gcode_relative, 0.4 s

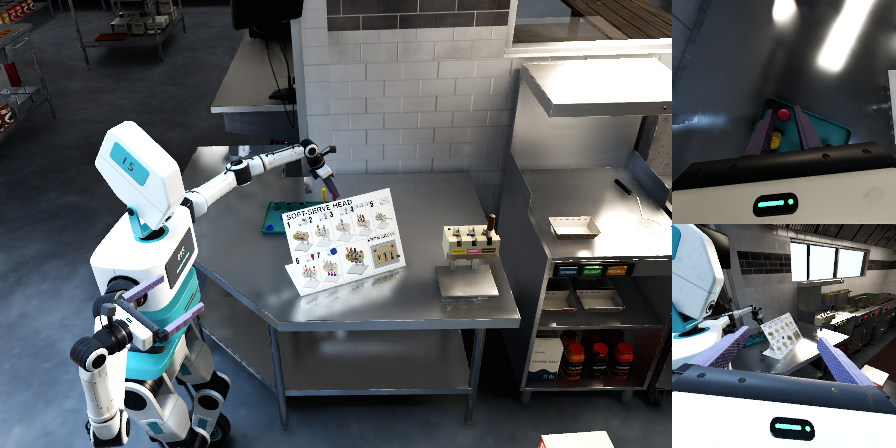R 274 -287 443, 43 90 -7, 87 -43 -23, 128. L 484 782 103, 33 24 -92, 58 -81 0, 36. Base. Camera 866 -1317 1397, -15 81 -56, 99 15 -4

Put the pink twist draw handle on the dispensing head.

T2 G91 G1 X0.1 Y0.4 Z-1.3 A0.0 B0.0 C0.0 S0.2
